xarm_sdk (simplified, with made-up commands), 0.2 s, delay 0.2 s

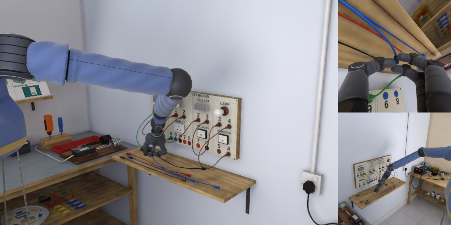R 914 -373 876, 45 30 -84, -21 95 22, 0, tips 0 -10 159, 15 15 161, -15 2 158. Base. Camera -831 -1059 1577, 92 31 -24, 32 -95 -1
arm.set_servo_cartesian([914.3, -372.6, 875.8, 165.2, 29.4, -174.9])
arm.set_gripper_position(0)
arm.move_thumb(0.0, -10.2, 158.6)
arm.move_index(15.2, 15.4, 161.4)
arm.move_middle(-15.2, 1.9, 158.1)
base.move(0.0, 0.0, 0.0)

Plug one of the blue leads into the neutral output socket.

arm.set_servo_cartesian([881.2, -338.3, 911.7, 169.4, 27.7, -174.0])
arm.move_thumb(0.0, 1.8, 150.6)
arm.move_index(15.2, 1.4, 154.5)
arm.move_middle(-15.2, -4.2, 154.9)
base.move(0.0, 0.1, 0.0)
